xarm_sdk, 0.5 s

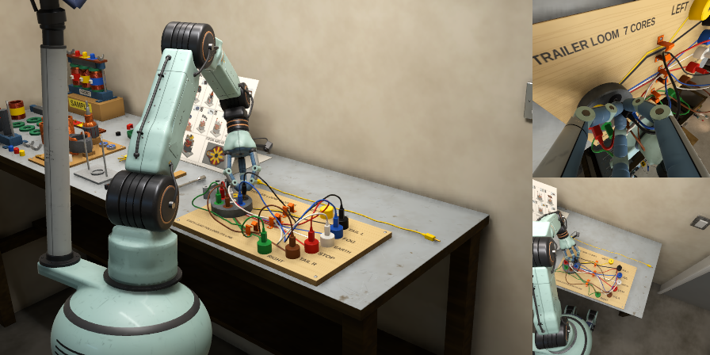R 380 54 69, -43 -39 -81, -66 -48 58, 4, tips 0 -5 145, 11 5 146, -12 5 146. Base. Camera -943 -977 782, 75 54 -38, 57 -82 -5
arm.set_servo_cartesian([379.5, 53.6, 69.4, 144.2, -2.9, -51.9])
arm.set_gripper_position(24)
arm.move_thumb(0.0, -5.4, 145.2)
arm.move_index(10.8, 4.8, 146.1)
arm.move_middle(-11.7, 5.3, 145.8)
base.move(0.0, 0.0, 0.0)

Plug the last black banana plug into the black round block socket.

arm.set_servo_cartesian([379.1, 53.2, 57.7, 144.3, -2.9, -51.9])
arm.set_gripper_position(0)
arm.move_thumb(0.0, -1.8, 143.2)
arm.move_index(-6.2, -0.1, 137.1)
arm.move_middle(5.2, 2.0, 136.8)
